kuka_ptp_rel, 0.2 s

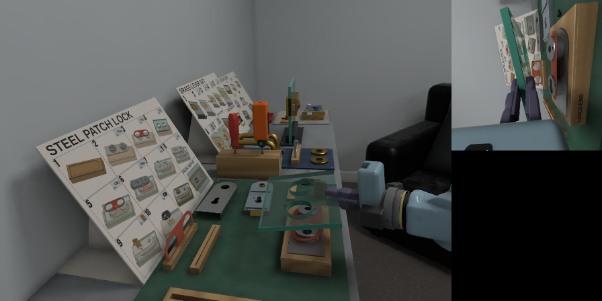R joints 64 48 36 140 -16 -81 -96, 518 -163 101, 99 11 -10, -8 -15 -99, 9. Torso joints 507. Base. Camera 276 336 403, 68 -65 -34, -71 -70 -8

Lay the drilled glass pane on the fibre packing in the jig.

PTP_REL {A1 2.79, A2 5.43, A3 0.20, A4 -0.39, A5 -2.22, A6 -4.65, A7 2.35}
GRIP(0.0)
